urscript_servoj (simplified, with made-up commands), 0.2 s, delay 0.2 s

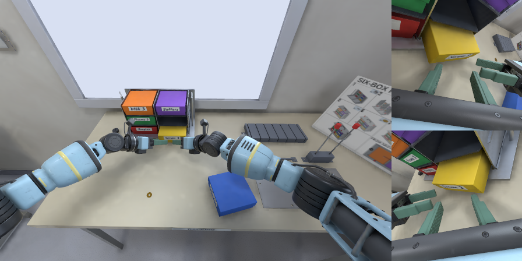R joints 74 13 -75 68 54 -25 38, 629 67 61, 53 66 -54, 46 -75 -48, 55. L joints 68 39 -65 77 98 -29 -11, 628 160 63, 51 -68 -53, -49 -73 47, 55. Torso joints 470. Base. Head 0 44. Camera 153 0 593, 72 0 -69, 0 -100 0
right: servoj([1.2840, 0.2202, -1.3120, 1.1844, 0.9345, -0.4430, 0.6613])
right: rq_move(128)
left: servoj([1.1791, 0.6866, -1.1397, 1.3357, 1.7163, -0.5031, -0.1941])
left: rq_move(128)
set_torso([0.470])
set_base([0.000, 0.000, 0.0000])
set_head([-0.0014, 0.7683])

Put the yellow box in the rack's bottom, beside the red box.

right: servoj([1.2800, 0.1956, -1.3119, 1.1572, 0.9274, -0.4377, 0.6599])
left: servoj([1.1782, 0.6720, -1.1492, 1.3334, 1.6970, -0.4915, -0.1758])
set_head([-0.0035, 0.7679])
